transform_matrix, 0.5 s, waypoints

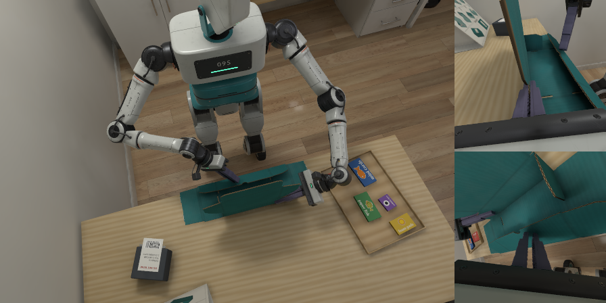R 456 -38 50, 29 54 -79, -39 -68 -62, 10. L 575 113 42, 2 -87 -50, -100 -4 2, 2. Base. Camera 865 -61 1174, -43 1 -90, 18 98 -7
right matrix: 0.871 -0.395 0.294 0.456 -0.492 -0.682 0.541 -0.038 -0.013 -0.616 -0.788 0.050; gripper: 0.010
left matrix: 0.036 -0.999 0.022 0.575 -0.499 -0.037 -0.866 0.113 0.866 0.020 -0.500 0.042; gripper: 0.002
base: 0.000 0.000 0.000

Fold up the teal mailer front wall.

right matrix: 0.867 -0.394 0.306 0.462 -0.499 -0.680 0.537 -0.039 -0.004 -0.618 -0.786 0.044
left matrix: 0.033 -0.999 -0.014 0.569 -0.500 -0.005 -0.866 0.108 0.865 0.035 -0.500 0.040; gripper: 0.000
